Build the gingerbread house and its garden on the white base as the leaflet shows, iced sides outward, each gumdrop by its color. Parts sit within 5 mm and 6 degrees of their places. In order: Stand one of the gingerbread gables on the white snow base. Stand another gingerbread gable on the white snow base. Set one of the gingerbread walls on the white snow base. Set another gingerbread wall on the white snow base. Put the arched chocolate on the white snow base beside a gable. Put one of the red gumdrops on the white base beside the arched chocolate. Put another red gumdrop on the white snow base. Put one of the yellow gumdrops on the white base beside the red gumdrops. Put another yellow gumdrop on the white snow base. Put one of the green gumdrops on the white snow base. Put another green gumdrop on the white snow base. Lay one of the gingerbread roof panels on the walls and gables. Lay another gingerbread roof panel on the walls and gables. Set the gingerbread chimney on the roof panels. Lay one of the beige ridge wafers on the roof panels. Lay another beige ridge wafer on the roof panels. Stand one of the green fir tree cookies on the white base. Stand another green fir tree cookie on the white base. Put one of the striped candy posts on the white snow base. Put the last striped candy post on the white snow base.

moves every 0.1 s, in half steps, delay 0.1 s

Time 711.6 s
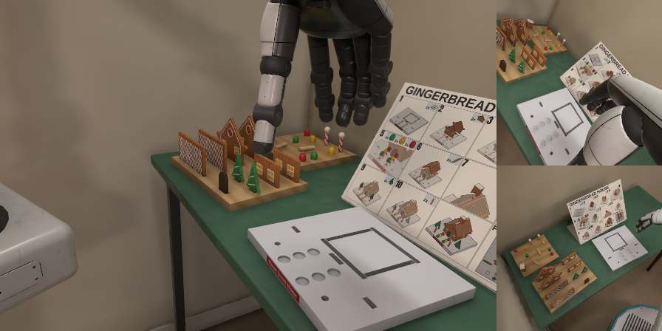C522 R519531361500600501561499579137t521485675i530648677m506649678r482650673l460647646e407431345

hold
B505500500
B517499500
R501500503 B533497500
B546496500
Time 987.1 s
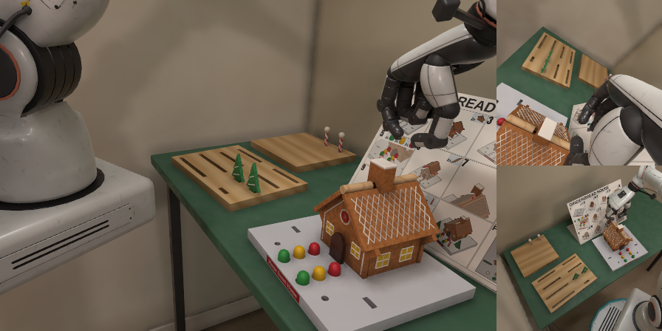C522 R568549397500600501471499596013t524542654i525591657m509562605r486557594l469555584e484454375

R497500501
hold
Ri500500501
Rt500496506i499507509m500500507
Rt500479519i500526520m498506532
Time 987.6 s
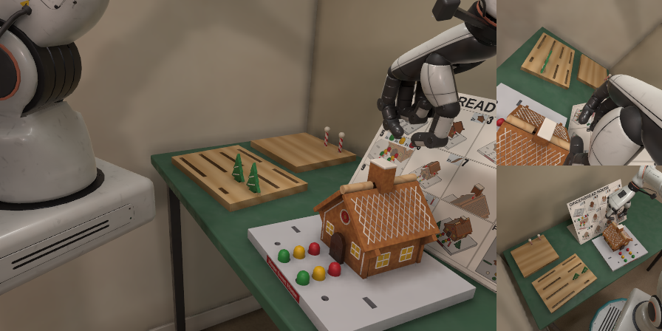C522 R568549397500600501471499596014t524542656i524593660m509561607r486557594l469555584e484454375

Rt500462523i504544520m497539562
Rt500451514i507545510m498569561
Rt498463502i504524501m502579537
Rt497480497i506513497m502545509
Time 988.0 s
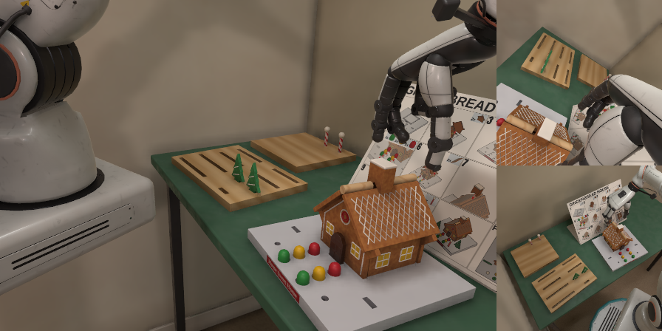C522 R568549397500600501471499596122t524492677i530644678m507626678r486557594l469555584e484454375

Ri504505499m502523500
hold
hold
Rt500499500
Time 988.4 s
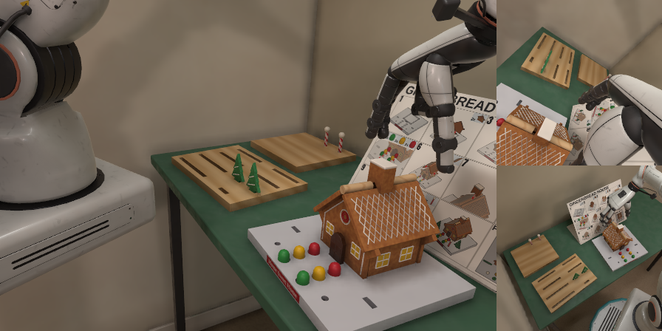C522 R568549397500600501471499596137t521485675i534649677m509649678r486557594l469555584e484454375

hold
hold
R496488500500508500500t500503501i500494501m500496500
R494476504499516502500t500509501i500489501m500490500
R490464509499526502500t500513501i500487500m500487500
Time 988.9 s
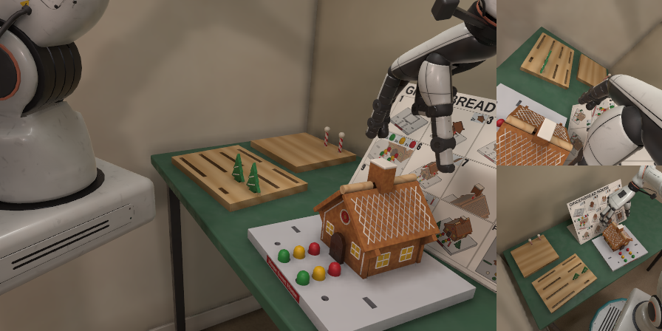C522 R568547397499600501475499597137t521485676i534644678m509646678r486557594l469555584e482452375

R487456517499536502500t500511500i500489499m500487500
R482452521499542502500t500512500i500489500m500487500
R478450526497548501500t500513500i500487500m500488500
R474454529497550501500t500514500i500486500m500488500
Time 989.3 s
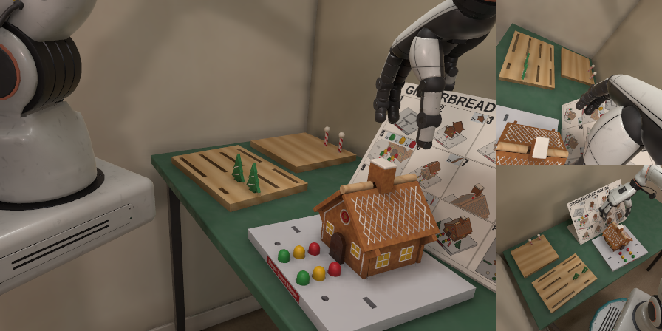C522 R565538401497600500503500600106t521502676i533628678m509629678r486557594l469555584e470443377

R474458531497550501500t500513500i500488500m500488500
R474464531496550500500t500511500i500487500m500488500
R472468530494550500500t500511500i500488500m500488500
R471472532494550500500t500510500i500488500m500488500
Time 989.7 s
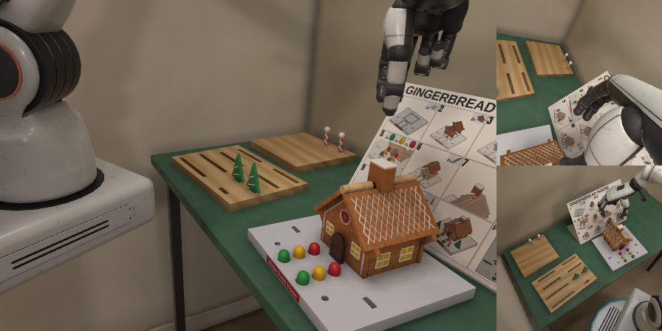C522 R560531407495600499537503593077t521516676i533614678m508616678r486557594l469555584e457437380

R471476532494550500500t500510500i500489500m500488500
R471480532492548499500t500509500i500489500m500489500
R472482530491546501500t500509500i500489500m500488500
R472486528491544501500t500510500i500489500m500488500
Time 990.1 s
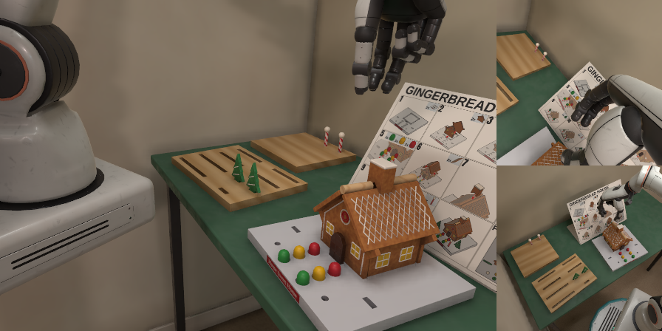C522 R554526413492600496569508572050t521528677i533598678m508600678r486557594l469555584e440432382

R472490528491542501500t500510500i500496500m500490500
R475492527491540501500t500510500i500495500m500495500
R478494526491540501500t500500499i500499500m501500500
R476496525491540501500t500503499i500495499m500498499r500500498l501500499
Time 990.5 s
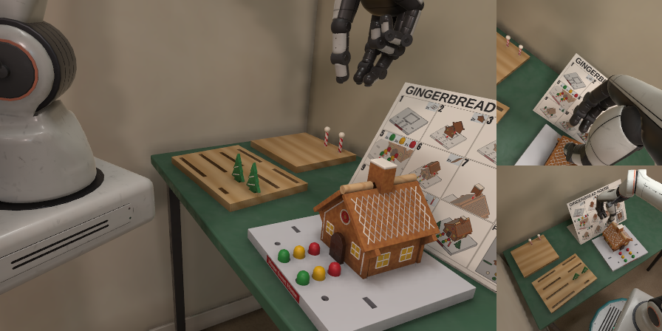C522 R547524420489599493590513541026t522541677i534588678m508588678r486557594l469555584e429431382

R475496527489542500500t500503500i500499500m500499500r499500500l501500501
R472500530489544502500t500503500
R472504530489546502500t500503501r500500501l500500501
R475504527487546501500t500501500
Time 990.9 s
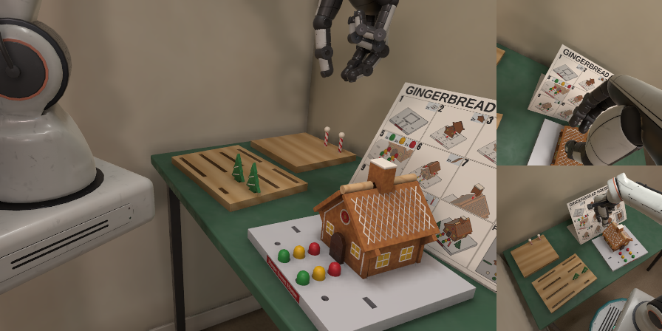C522 R541523426485598491598516508022t522544676i534587678m509587678r485557594l470555585e427431383

R476504525487544501500t500504499i500497499m500498499r500501498l500500498
R476506523489538502500t500501500i500499500m501500500r500501500l501500500
R480506518492530504500t500503500i500499500m500499500r500500499l500500499
R488506508495518502500t500506499i500498500m500497500r500500496l501501497
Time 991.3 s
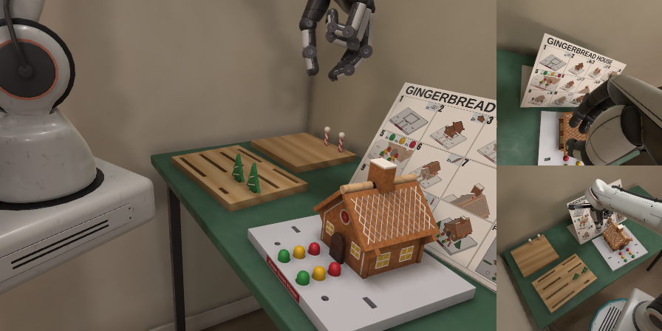C522 R536525431482598489596515476019t522546676i534585678m509586677r486557593l470555584e432431386

R497502503t499500500i500501500m499500500r500500501l500500501
Rm500501500r500500502
Rl500500502
hold
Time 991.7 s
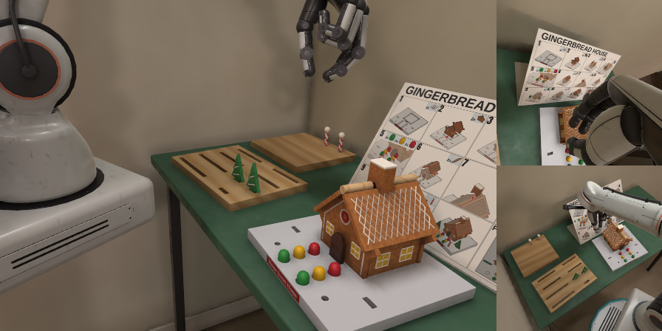C522 R535525432480597488594515471018t521547676i534586678m509586678r486557594l470555585e433431387

hold
R499500497
hold
R499500497
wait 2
R491502507497514501500
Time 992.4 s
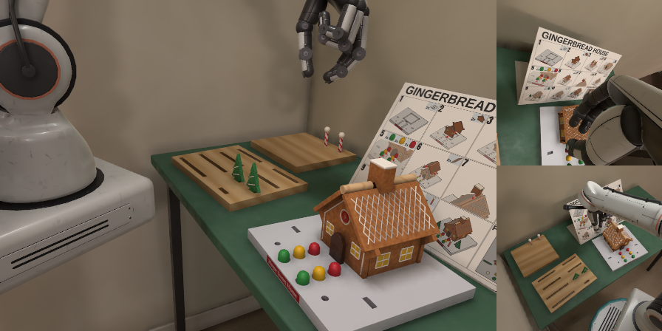C522 R535525432480597488594516471019t521546676i534586678m509586678r486557594l470556584e433431387

R481508516496530500500
R476512523491540501500
R473514526489546502500
R472516528489548502500
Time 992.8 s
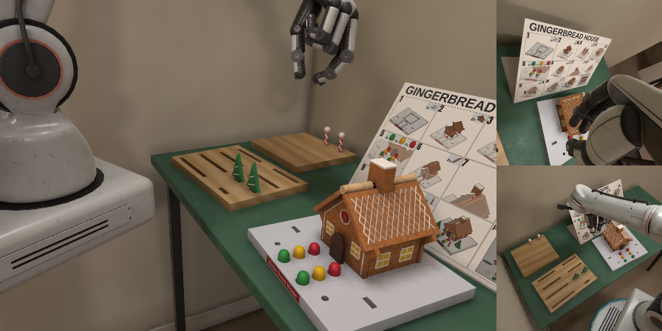C522 R530528436476597489582514445019t521546676i534587678m509586678r486557594l470556584e439433393

R471518526489548500500
R471522526489550500500
R469522525489550502500
R469524525490550503500
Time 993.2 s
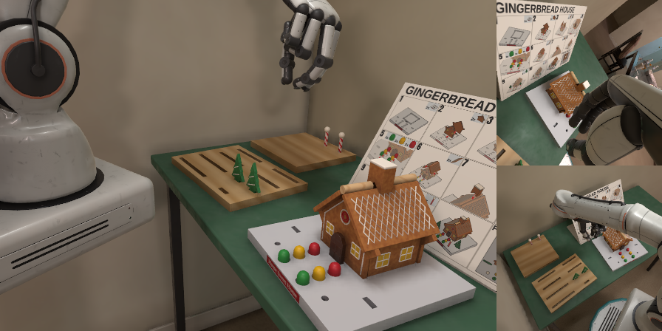C522 R524532442473596491556508418019t521546676i534587678m509586678r486557594l470556584e447436403

R470526523490550503500
R470528523493550502500
R470528523493550502500
R468530522494550500500
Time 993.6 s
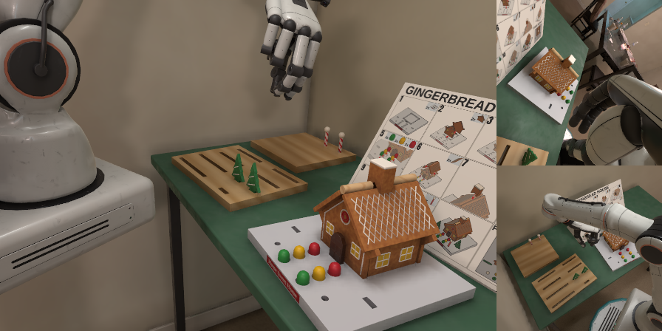C522 R517538448471596496521502402019t521546676i534587678m509586678r486557594l470556584e455441412

R470532523496550500500
R468534522496550500500
R469536520496550500500
R467538520498550499500
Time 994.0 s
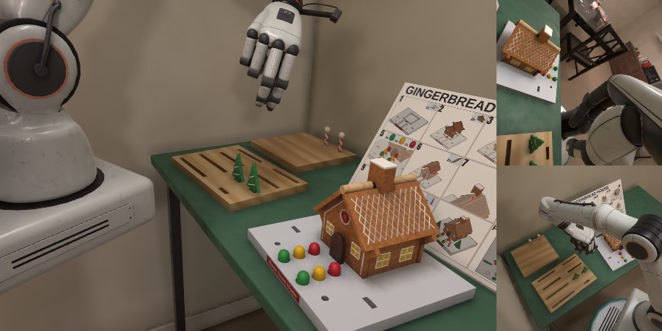C522 R510545453472596502483498401019t521546676i534587678m509586678r486557594l470556584e461446417

R467540520499550497500
R467542520501550498500
R467544520501550498500
R470546519501550496500
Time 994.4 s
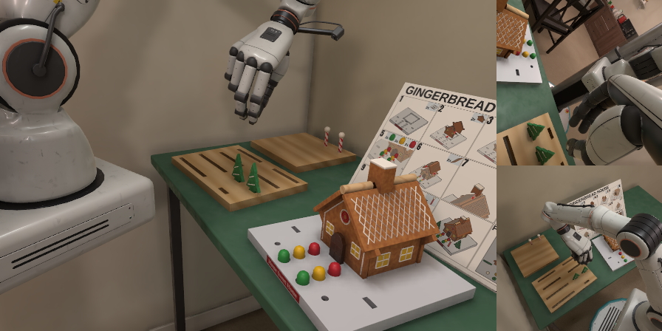C522 R503555459477597511448497415019t521546676i534587678m509586678r486557594l470556584e464449418

R470548517503548497500
R475546514505540498500
R479544509505536498500
R483542506505530498500
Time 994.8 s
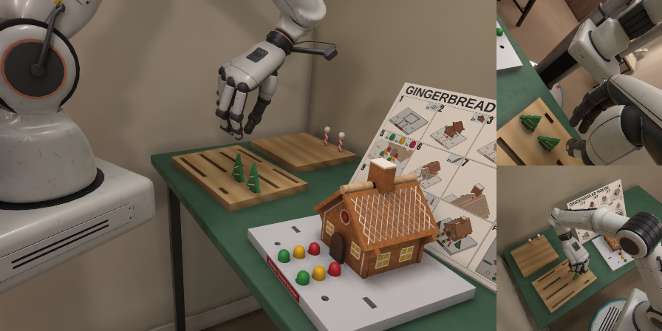C522 R498566463484597517423499436019t521546676i534587678m509586678r486557594l470556584e466449418

R488536504505524498500
R494528500503516499500
R499520497503508499500
R501510498
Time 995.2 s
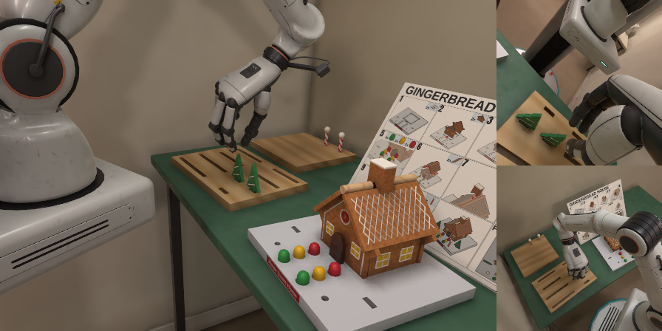C522 R497573464487597520416500446019t521546676i534587678m509586678r486557594l470556584e467450417

hold
hold
hold
hold
R499528497
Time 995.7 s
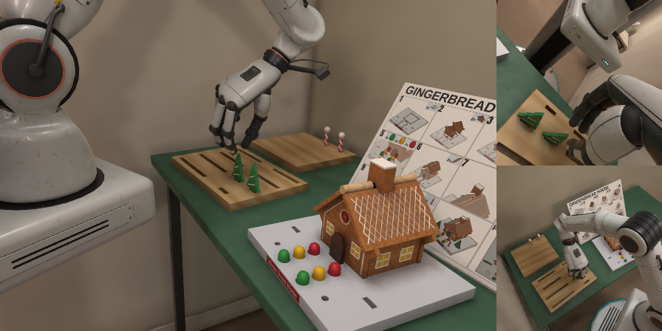C522 R497573464487597521416501446019t521546676i534587678m509586678r486557594l470556584e467450417

R501556496
R501562496
R501550496
R499534497
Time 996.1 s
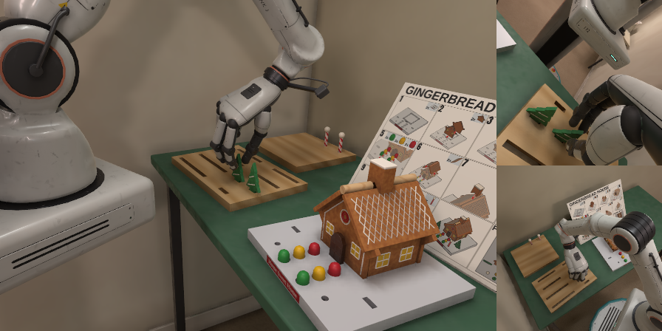C522 R498585464487597521416500446019t521546676i534587678m509586678r486557594l470556584e472455421

R499520497
R499508497
hold
R498498499
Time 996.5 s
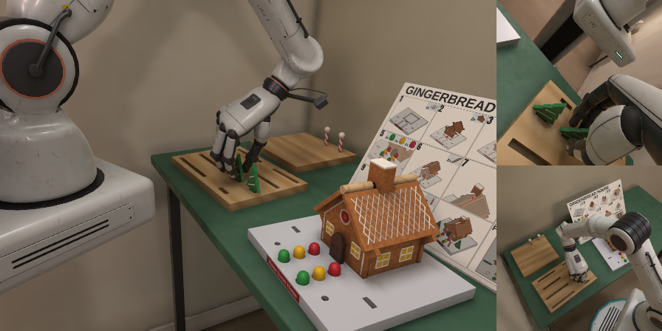C522 R498588463487597521416501446019t521546676i534587678m509586678r486557594l470556584e472456421

hold
Rt500502500i500498500m500498500
Rt500505500i500496500m500496500
Ri500496500m500496500
Rt500504500i500496500m500496500
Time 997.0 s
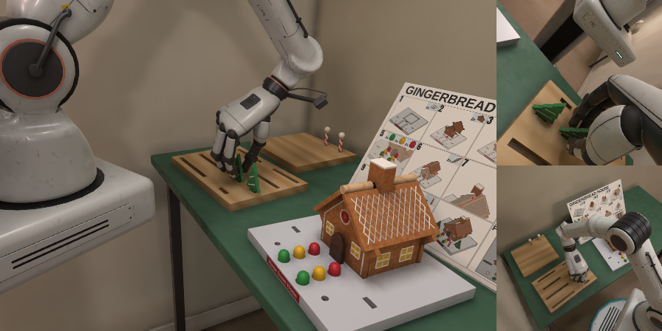C522 R497588464487597521416501446012t521550676i534583678m509583678r486557594l470556584e472456422

Rt500503500i500496500m500496500
Rt500503500i500495500m500496500
Rt500504500i500495500m500495500
Rt500499500i500499500m501500500
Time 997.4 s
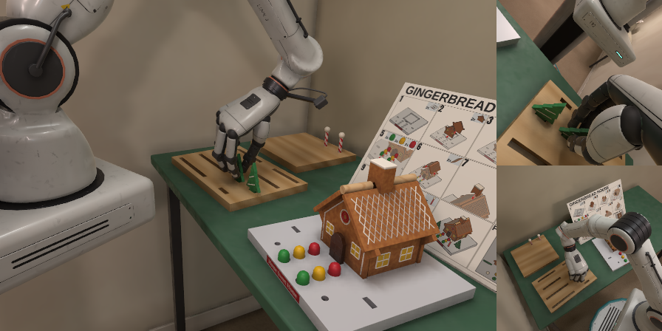C522 R497588464487597521416501446006t521552677i534579678m509579678r486557594l470556584e472456422

Rt501505498i499499499m500498499r500500499
Rt501512496i499496498m499496497r500500496l501500496
Rt502516495i499494498m499494497
Rt501514496r500500496l501501496
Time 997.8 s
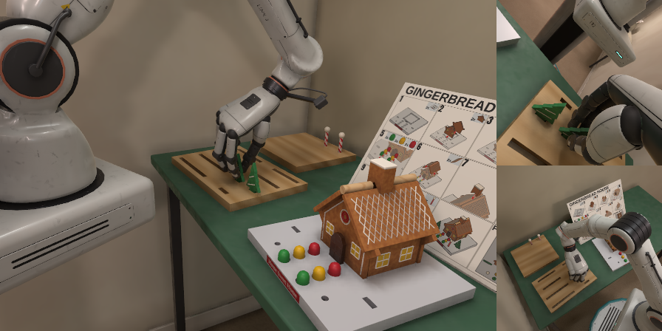C522 R497588464487597521416501446004t521554676i534579678m509579677r486557591l470556581e472456422

Ri498493497m500494497r500500496l501501496
Rr500500496
Rr500501496l500501497
R499496497i499493498r500501496l500501497
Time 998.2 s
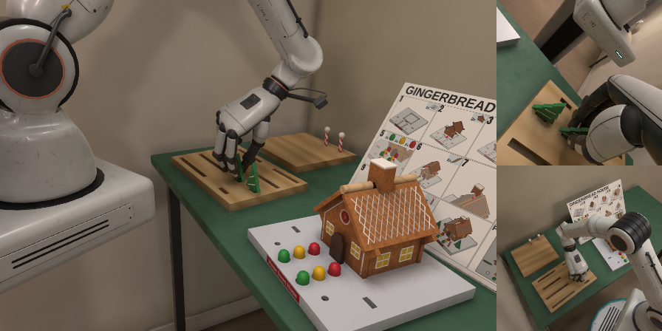C522 R497588464487597521416501446003t521554676i533579678m509579677r486557586l470557577e472456422

R499484497
R499466497r499501496l500501497
R501446496
R503432493500502500500
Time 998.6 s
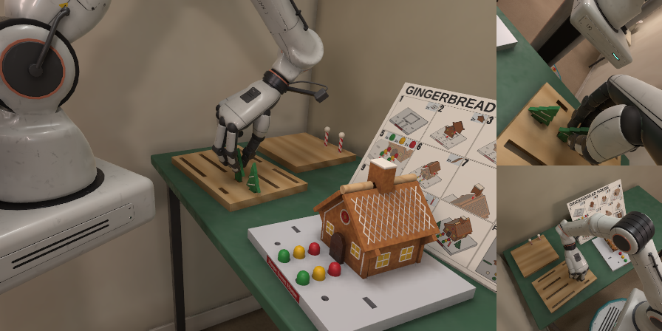C522 R498582463488597521416501446003t521554676i534579678m509579677r486558581l469559574e470453419

R507422475498504499500m499493497r500502498l500501499
R515420454
R523424438497504501500
R527430429496506500500
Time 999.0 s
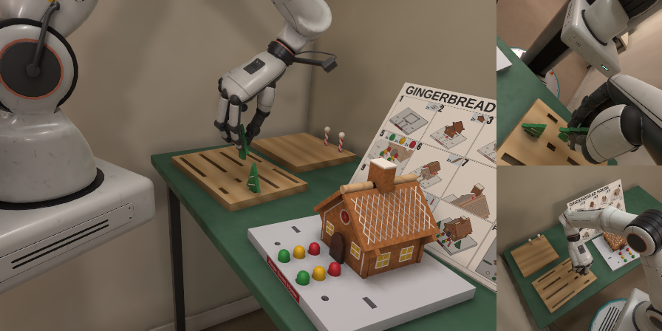C522 R501564455489597521414502449003t521554676i534578678m509579677r486560580l469560573e464445410

R529440423496508500500
R533446418496508500500
R535450413497506501500
R535456413497506501500
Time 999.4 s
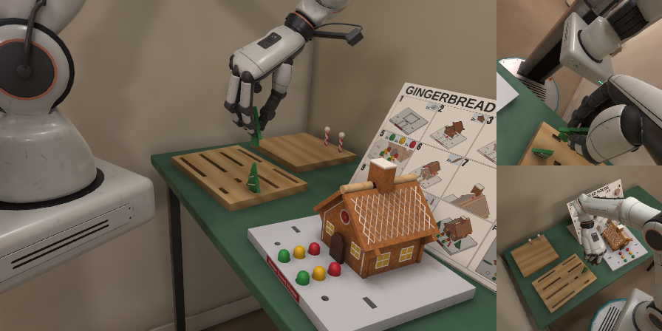C522 R508552437490597521412501453003t521554676i534578678m509579677r486560580l469560573e461440400

R535462411497508503500
R538468410497508503500
R541474407497506501500
R542480405497506501500
